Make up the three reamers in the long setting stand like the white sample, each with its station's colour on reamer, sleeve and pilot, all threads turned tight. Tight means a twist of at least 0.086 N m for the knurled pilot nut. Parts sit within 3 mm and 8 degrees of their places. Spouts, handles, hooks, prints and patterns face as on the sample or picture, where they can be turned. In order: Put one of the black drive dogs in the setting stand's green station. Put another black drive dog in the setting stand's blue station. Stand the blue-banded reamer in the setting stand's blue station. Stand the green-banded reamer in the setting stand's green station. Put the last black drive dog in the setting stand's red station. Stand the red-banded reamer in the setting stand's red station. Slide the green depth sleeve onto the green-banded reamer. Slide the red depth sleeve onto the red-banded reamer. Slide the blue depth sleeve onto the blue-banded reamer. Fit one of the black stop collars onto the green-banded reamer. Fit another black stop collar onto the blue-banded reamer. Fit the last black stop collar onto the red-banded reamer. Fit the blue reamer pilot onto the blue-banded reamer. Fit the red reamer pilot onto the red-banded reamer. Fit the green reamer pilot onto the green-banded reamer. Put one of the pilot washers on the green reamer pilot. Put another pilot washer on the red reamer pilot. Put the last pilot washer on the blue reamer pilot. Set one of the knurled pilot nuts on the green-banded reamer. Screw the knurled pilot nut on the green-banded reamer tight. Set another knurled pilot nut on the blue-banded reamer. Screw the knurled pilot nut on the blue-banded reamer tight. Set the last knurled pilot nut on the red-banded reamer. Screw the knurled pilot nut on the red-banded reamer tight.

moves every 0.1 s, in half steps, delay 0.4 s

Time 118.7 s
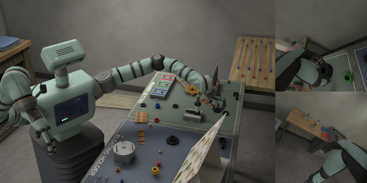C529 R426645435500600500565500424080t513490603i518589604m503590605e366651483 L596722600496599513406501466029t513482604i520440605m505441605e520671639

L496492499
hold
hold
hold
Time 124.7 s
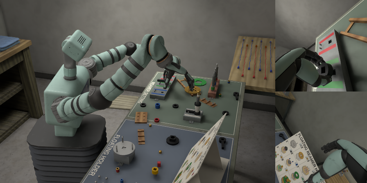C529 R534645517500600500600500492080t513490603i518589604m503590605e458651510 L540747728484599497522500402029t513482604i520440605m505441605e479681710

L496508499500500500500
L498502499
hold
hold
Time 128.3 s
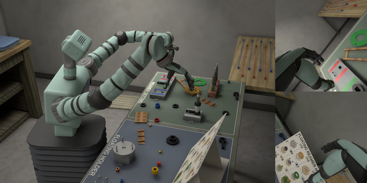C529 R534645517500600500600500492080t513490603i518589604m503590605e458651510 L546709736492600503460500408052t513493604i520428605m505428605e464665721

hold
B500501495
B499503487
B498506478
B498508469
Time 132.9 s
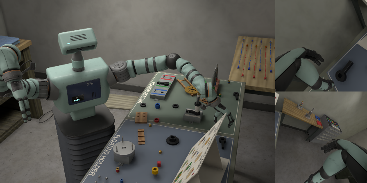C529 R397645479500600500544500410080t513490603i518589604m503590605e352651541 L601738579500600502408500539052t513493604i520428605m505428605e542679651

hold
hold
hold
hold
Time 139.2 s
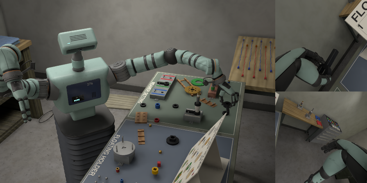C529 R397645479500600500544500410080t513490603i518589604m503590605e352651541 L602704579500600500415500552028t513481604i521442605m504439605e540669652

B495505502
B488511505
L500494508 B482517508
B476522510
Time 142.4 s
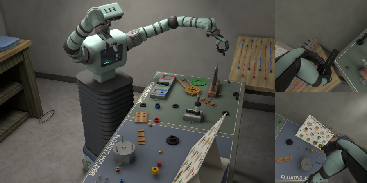C529 R463646604500600500565501424080t513490603i518589604m503590605e403651653 L635704753500600500404500528028t513481604i520442605m506439605e556669809

hold
L486498493500506500500
L472504489500512500500
L454510483500522500500
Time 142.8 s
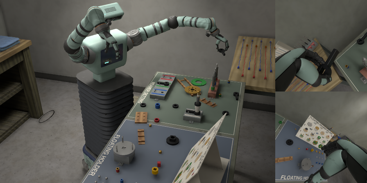C529 R463645605500600500565500424080t513490603i518589604m503590605e403651653 L635704755500600500404500528028t513481604i520442605m506439605e556669809

L440516475500530500500
L432518470500534500500
L432520468498536501500
L431522466498536501500
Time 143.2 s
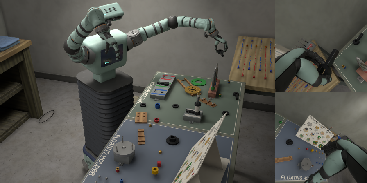C529 R463645605500600500565500424080t513490603i518589604m503590605e403651653 L631706752500600500406500534028t513481604i520442605m506439605e555669811

R496498501 L431522466501536502500
L430520469501536502500
L430520469500536500500
L430520469498536501500
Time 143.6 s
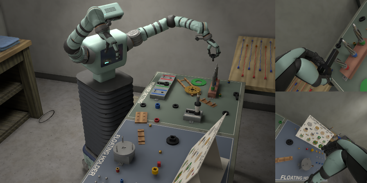C529 R463645605500600500565500424080t513490603i518589604m503590605e403651653 L616712745501600500420501560028t513481604i520442605m506439605e553670819

L431520466499536502500
L431520466501536502500
L431520466500536500500
L432522468498536501500e505498486
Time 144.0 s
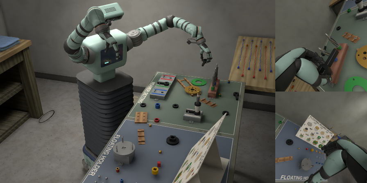C529 R463645605500600500565500424080t513490603i518589604m503590605e403651653 L601717737501600500439500579028t513481604i520442605m506439605e552671822

L432522468499536502500e506500484
L432520468501536502500
L432520468500534500500
L432520468500534500500
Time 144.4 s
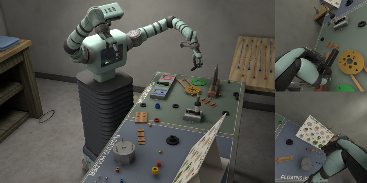C529 R463645605500600500565500424080t513490603i518589604m503590605e403651653 L587723730501600500462500593028t513481604i520442605m506439605e553672821

L432522470500536500500
L434520470498536501500
L432520468499536502500
L432522468501534502500
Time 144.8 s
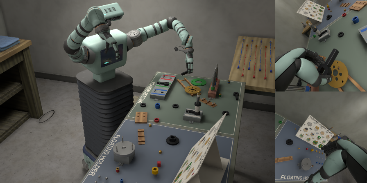C529 R463645605500600500565500424080t513490603i518589604m503590605e403651653 L572729723500600500488500599028t513481604i520442605m506439605e555673817

L432520468500534500500
L432520468500536500500
L434522470500536500500
L434522470500534500500e509520446
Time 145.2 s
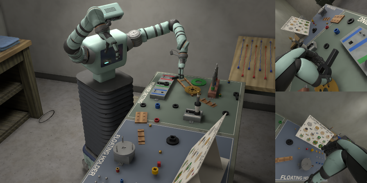C529 R463645605500600500565500424080t513490603i518589604m503590605e403651653 L558734715500600500515500599028t513481604i520442605m506439605e558676810

L432520470498534501500e506520445
L434520470498534501500e504520445
L439520471500532500500
L451514478500526500500
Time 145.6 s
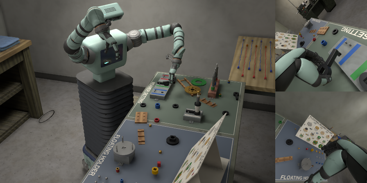C529 R463645605500600500565500424080t513490603i518589604m503590605e403651653 L546739709500600501538499592028t513481604i520442605m506439605e560680803

L468508488501516502500
L484500496501508502500
hold
L499496502
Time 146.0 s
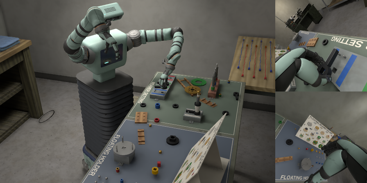C529 R463645604500600500565500424080t513490603i518589604m503590605e403651653 L531745701501600500561499579028t513481604i520442605m506439605e561685789

hold
hold
hold
hold
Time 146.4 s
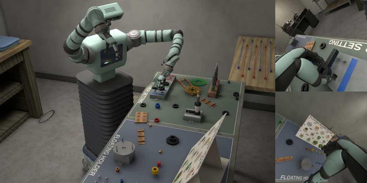C529 R463645605500600500565500424080t513490603i518589604m503590605e403651653 L529745701500600501564500577028t513481604i520442605m506439605e561686787

L501496504
Lt501479494i498509498m499512495
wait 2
L499500504501502504500
L500504506504504507500
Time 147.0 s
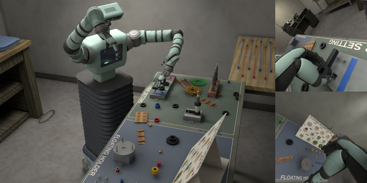C529 R463645605500600500565500424080t513490603i518589604m503590605e403651653 L529745701500600501564500577028t513481604i520442605m505440605e561686787

L502508508507504511500
L503508510507504511500
L502508508506504507500
L499508504503502503500
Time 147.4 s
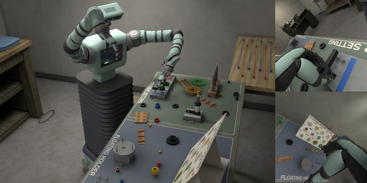C529 R463645605500600500565500424080t513490603i518589604m503590605e403651653 L529746701498600501565500576028t513481604i520442605m504440605e561686787

L499510502
L499514502
L499512502
L499506502
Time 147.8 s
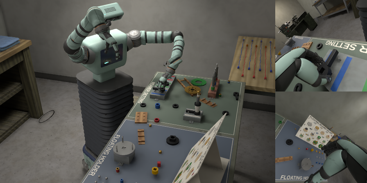C529 R463645605500600500565500424080t513490603i518589604m503590605e403651653 L530749703492599506567501574028t513481604i520442605m504440605e561689787

L499500502
L499498502
hold
hold
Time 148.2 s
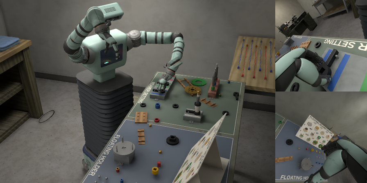C529 R463645605500600500565500424080t513490603i518589604m503590605e403651653 L530752703492599506567501574028t513481604i520442605m504440605e561691786

Lt500489498i500505499m501506498
Lt500499500i500501500m500501500
Lt500501500i500499500m500499500
Lt500501500i499498500m500498500
Lt500502500i499497500m500498500
Lt500502500i500497500m500497500
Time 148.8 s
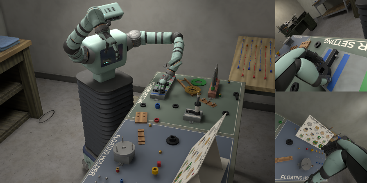C529 R463645605500600500565500424080t513490603i518589604m503590605e403651653 L530752703492599506567501574030t513483605i520442605m505439605e561691786

L498498501t500509500i500491500m500492500
Lt500509500i500490500m500488500
Lm501488500
Li500496500m501490500
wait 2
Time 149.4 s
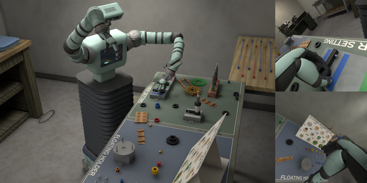C529 R463645605500600500565500424080t513490603i518589604m503590605e403651653 L530752703491599506567501574041t513488605i520435606m505433605e561692786

L499490502m500499500
L499476502m500501501
L499454502m500505501
L499430502m500506500
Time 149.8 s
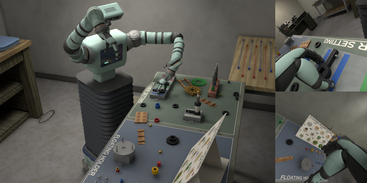C529 R463645605500600500565500424080t513490603i518589604m503590605e403651653 L530752703491599506567501574055t513493605i520429606m506422605e561692786

L498416501m500505500e497454503
L500410500
L498408501
L501410502
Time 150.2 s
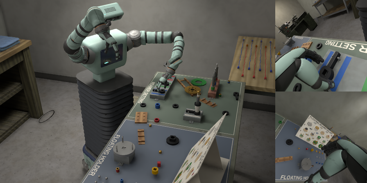C529 R463645605500600500565500424080t513490603i518589604m503590605e403651653 L530747703492599506567501574055t513493605i520429606m506423605e561689787

L511412503500494500500t500496500i500504500m500505500
L526414506500486500500
L542426510500478500500t500496500i500504500m500505500
L557450512499470498500t500496500i500504500m500504500
